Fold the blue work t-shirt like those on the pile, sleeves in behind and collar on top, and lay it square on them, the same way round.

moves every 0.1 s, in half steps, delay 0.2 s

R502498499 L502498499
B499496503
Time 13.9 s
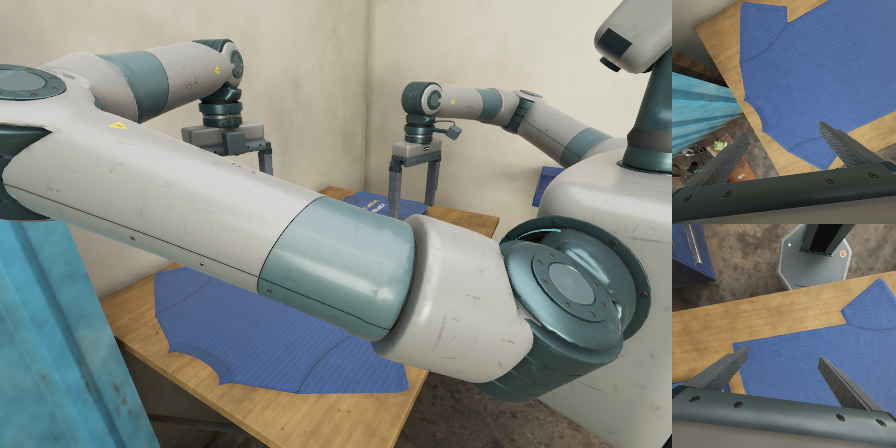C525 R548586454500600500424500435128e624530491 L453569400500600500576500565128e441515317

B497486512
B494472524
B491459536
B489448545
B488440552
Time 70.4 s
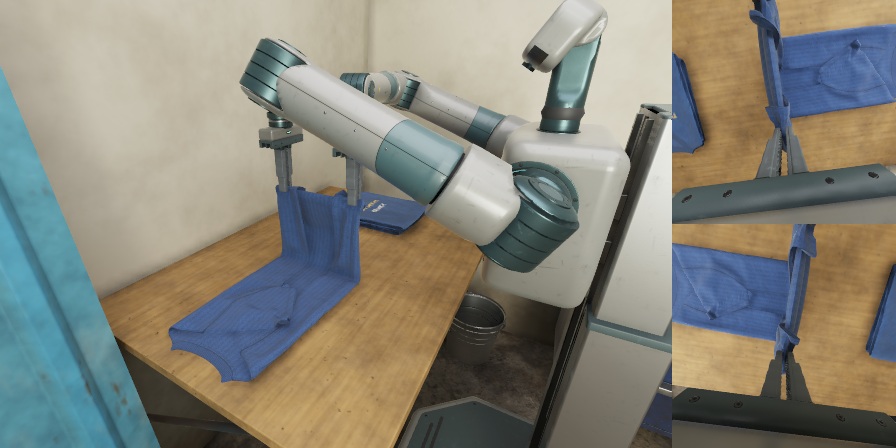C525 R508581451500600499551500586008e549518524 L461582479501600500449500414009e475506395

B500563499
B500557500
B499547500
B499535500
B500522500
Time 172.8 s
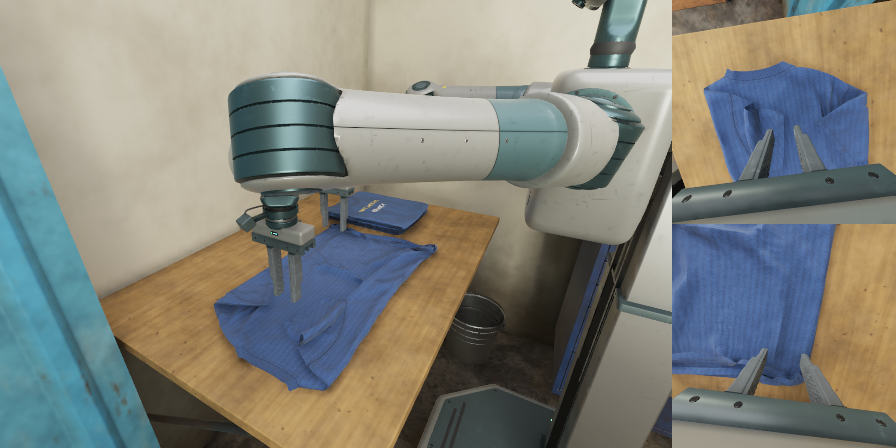C525 R497630521501600499414501551060e571528547 L474618407500600500414500551036e491517331

R521522545 L507522496
R531512553501502502500 L507522496
R535504555e529498530 L506522498
R536500556e529494530 L505524496
R537498558 L505524496
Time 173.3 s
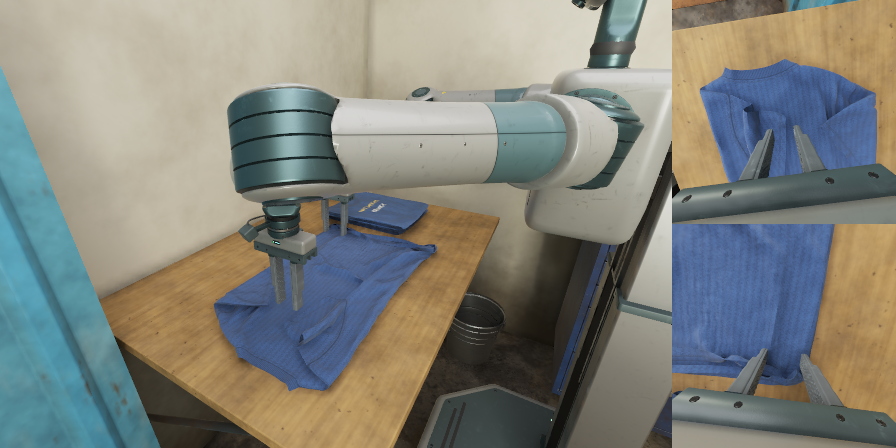C525 R500635528500600500414500552060e574531550 L475622407500600500414501551036e491519331

R540498561 L506524498
R540496558 L504522499
R537494555 L504522499
R526484541 L504522499
R512474526500500500490 L504522499
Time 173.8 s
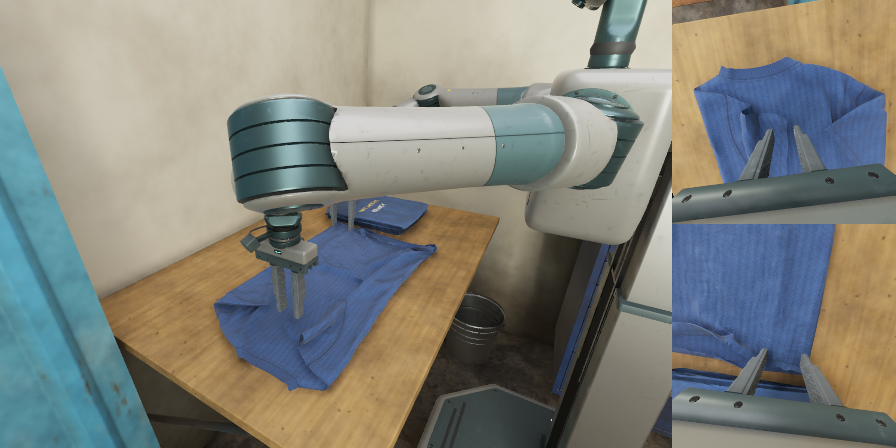C525 R506635539500600500414500552060e581529557 L475627406500600500414501551036e491522331

R502460514500500500490 L503520500501500502500
R495450507500500500490 L503520500
R490448498 L503518500
R485450489 L503516500
R479456482 L503514500
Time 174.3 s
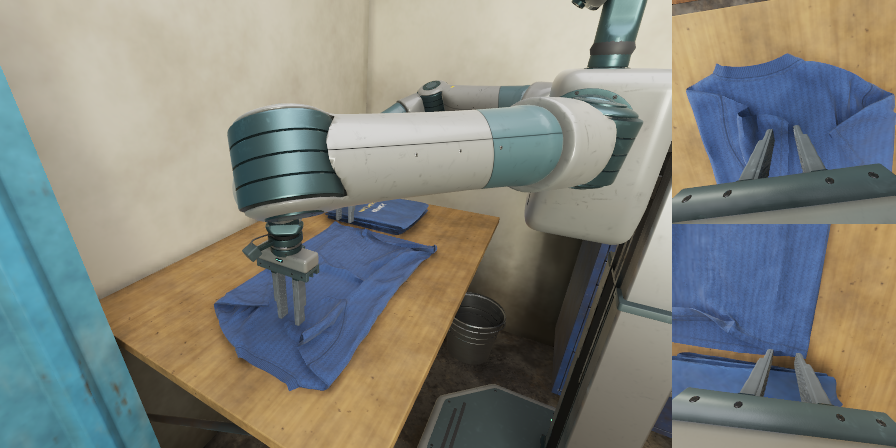C525 R507628543500600500415500552040e584526559 L475632406500600500414500551036e491524332

R476462476 L500512500e495500512
R482474479 L502510499e495498512
Le497502508
L503500500
hold
